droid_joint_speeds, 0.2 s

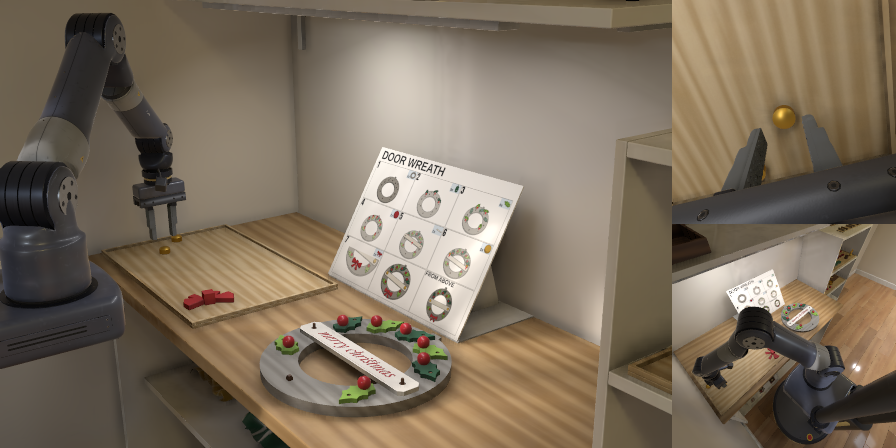R joints -47 56 75 0 49 -44, 415 380 858, 0 0 -100, -100 -2 0, 38. Torso joints 538. Base. Camera -245 -1414 1460, 51 80 -30, 84 -54 -3

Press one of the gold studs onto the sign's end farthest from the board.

[0.00, 0.00, 0.00, 0.00, 0.00, 0.00, 0.65, 0.000, 0.000, 0.000, 0.00]
